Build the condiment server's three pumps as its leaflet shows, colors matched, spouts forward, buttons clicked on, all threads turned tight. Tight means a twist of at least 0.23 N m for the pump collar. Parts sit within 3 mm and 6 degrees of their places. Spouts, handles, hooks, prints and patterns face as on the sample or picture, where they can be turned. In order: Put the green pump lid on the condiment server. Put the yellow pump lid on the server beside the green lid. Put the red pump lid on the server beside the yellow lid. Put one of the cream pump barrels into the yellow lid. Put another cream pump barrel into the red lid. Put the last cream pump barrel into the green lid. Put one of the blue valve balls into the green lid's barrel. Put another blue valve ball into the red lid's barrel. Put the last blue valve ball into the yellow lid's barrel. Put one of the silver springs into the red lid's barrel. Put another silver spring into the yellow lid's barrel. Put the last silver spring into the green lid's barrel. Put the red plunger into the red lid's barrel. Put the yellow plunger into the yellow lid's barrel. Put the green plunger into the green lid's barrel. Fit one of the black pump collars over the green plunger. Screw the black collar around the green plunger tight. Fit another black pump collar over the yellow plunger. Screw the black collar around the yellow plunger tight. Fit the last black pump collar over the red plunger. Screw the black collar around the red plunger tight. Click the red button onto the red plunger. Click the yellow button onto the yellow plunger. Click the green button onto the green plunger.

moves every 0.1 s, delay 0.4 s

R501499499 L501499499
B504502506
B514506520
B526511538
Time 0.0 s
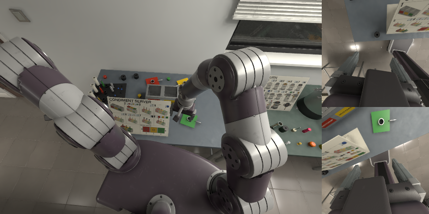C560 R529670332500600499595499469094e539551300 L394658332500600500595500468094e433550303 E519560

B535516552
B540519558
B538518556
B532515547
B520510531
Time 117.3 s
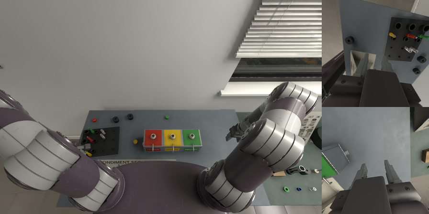C555 R607698330499600501599501490052e590576310 L396686297500600500499500600040e409561289 E500555

L473500454
L472500454
L473500454
L473501455
L476503459
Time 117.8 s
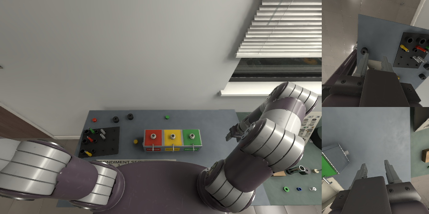C555 R607698330499600501599501490052e590576310 L383686273500600501499499600040e400562270 E500555

L480505466
L486506477
L492506487
L497504495500500500500
hold
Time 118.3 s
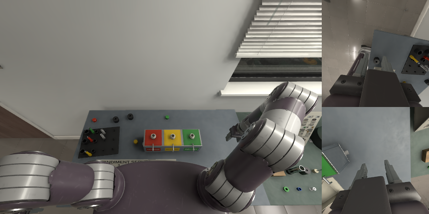C555 R607698330499600501599501490052e590576311 L369687250500600501499499600040e396566253 E500555

hold
hold
hold
R501499495500501500500
R501497488
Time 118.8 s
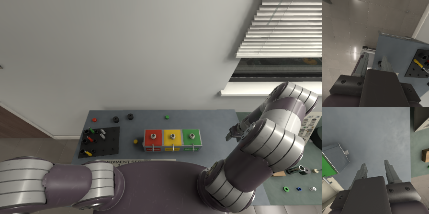C555 R607698330499600501599501490052e590576310 L365690243501600501499499600040e393569249 E500555

R502495480500502500500
R502494472500504500500
R502493469499504500500
R502493468499504500500
R502493469499504500500
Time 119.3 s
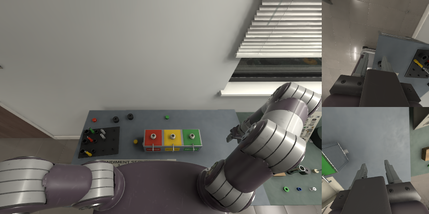C555 R607698327499600501599501489052e591575309 L365690243500600500499500600040e393569249 E500555

R502493469499504500500
R503493469499504499500
R503493469499504500500
R503493469500504500500
R503493470500504500500
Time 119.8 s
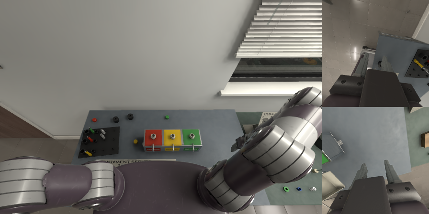C555 R608694311499600501598501481052e593570300 L365690243500600500499500600040e393569249 E500555

R502495477499503500500
R501497485499502500500
R501499493
hold
hold
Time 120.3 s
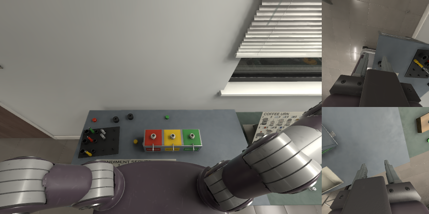C555 R609690295500600501597501474052e595565288 L365690243500600500499500600040e393569249 E500555

hold
hold
hold
R502500501
hold
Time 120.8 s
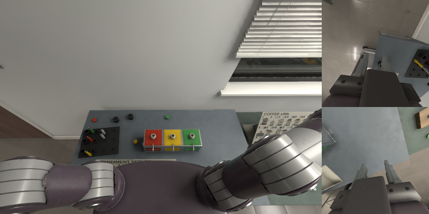C555 R610690292500600500596500473052e596564286 L365690243500600500499500600040e393569249 E500555

R501500501
hold
hold
hold
L498500502500499501500
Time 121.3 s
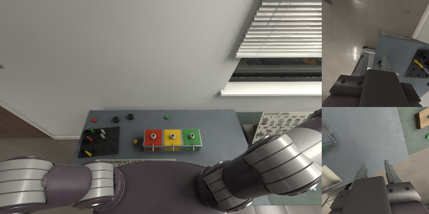C555 R610690292500600500596500473052e596564286 L365690243500600500499500600040e393569249 E500555

L494501508500496502500
L487502515500491503500
L480503524501486505500
L474505533502481507500
L470506543504477509500
L467506552506473510500
L466506562508470510500
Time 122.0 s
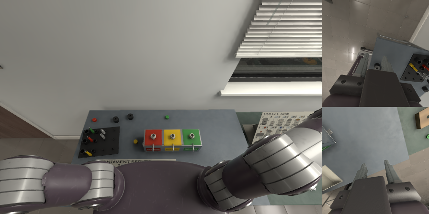C555 R610690293500600500596500473052e596564286 L362690247498600500492499600040e392570252 E500555

Re501500500 L468506571511467510500e497516541
L472506580515464510500e501517545
Re501500500 L478504587518463510500e504518548
L484502593521462508500
L492502595524462506500
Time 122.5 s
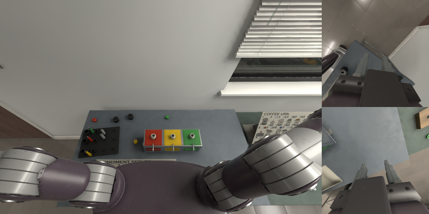C555 R610690292500600500596500473052e596564286 L344694274480598504446485583040e388575266 E500555

L500501597526463504500e520521550
L510500594528465502500e521519548
L518499591530466500500e525519545
L525499586530468498500
L529499575528472497500
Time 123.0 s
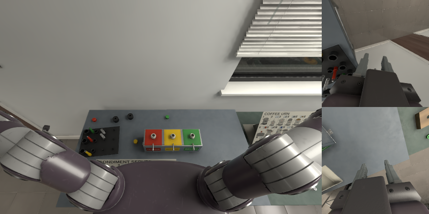C555 R610689292500600500596500473052e596563286 L336697321460590517412457520040e390584292 E500555

L532499566527475495500e528516532
L533499556525478494500e526513528
L531499546521482494500e524511523
L528500536518486495500
L522498526514489496500
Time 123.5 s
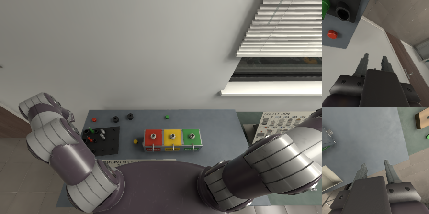C555 R610689292500600500596500473052e596563285 L348697364447578533421469448040e403594314 E500555

L515499516509493497500
L508499508505497498500
L503500502
hold
hold
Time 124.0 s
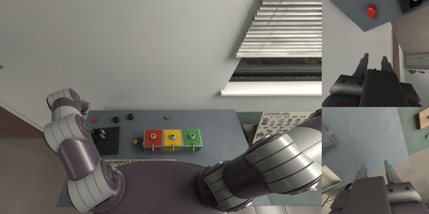C555 R610689292500600500596500473052e596564285 L362698385444571542438497421040e414600325 E500555

hold
B499501500
B495506500
B487513500
B479521500
B473529500
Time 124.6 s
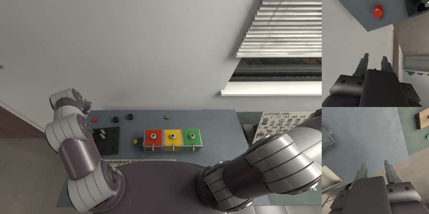C555 R610689292500600500596500473052e596564285 L363698386444571543439500420040e416601326 E500555

B467536499
B461541499
B458544499
B455547500
B454548500
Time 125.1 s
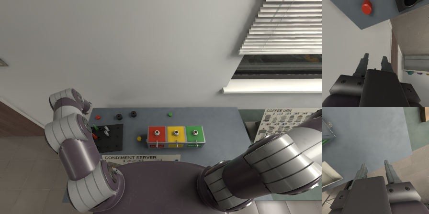C555 R609690291499600500596501473052e595563284 L362698385444571543439500421040e414600325 E500555

B454549499
B455548499
B456546499
B460541500
B465537500
